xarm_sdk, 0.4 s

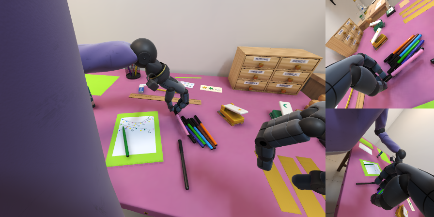R 378 64 911, -6 20 -98, -24 95 21, 23, tips 16 21 105, 26 60 107, 7 60 107. L 442 361 792, -4 3 -100, -95 30 4, 4, tips 17 -30 106, 26 -50 107, 7 -50 107. Camera 204 74 1068, 44 67 -60, 83 -55 0
right.set_servo_cartesian([378.2, 63.5, 910.9, 168.0, -0.3, -166.0])
right.set_gripper_position(241)
right.move_thumb(16.4, 20.9, 105.3)
right.move_index(26.3, 60.0, 106.6)
right.move_middle(7.2, 60.0, 106.6)
left.set_servo_cartesian([442.5, 361.0, 791.6, 177.5, 0.8, -107.6])
left.set_gripper_position(42)
left.move_thumb(17.0, -30.3, 105.7)
left.move_index(26.3, -50.0, 106.5)
left.move_middle(7.2, -50.0, 106.5)

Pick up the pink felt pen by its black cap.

right.set_servo_cartesian([378.2, 63.6, 910.8, 168.0, -0.3, -166.0])
right.set_gripper_position(234)
right.move_thumb(16.5, 20.7, 105.3)
right.move_index(26.3, 59.0, 106.6)
right.move_middle(7.2, 59.0, 106.6)
left.set_servo_cartesian([443.0, 360.0, 797.4, 177.5, 0.7, -107.9])
left.set_gripper_position(0)
left.move_thumb(17.6, -34.8, 104.6)
left.move_index(26.3, -47.0, 105.6)
left.move_middle(7.2, -48.7, 105.8)
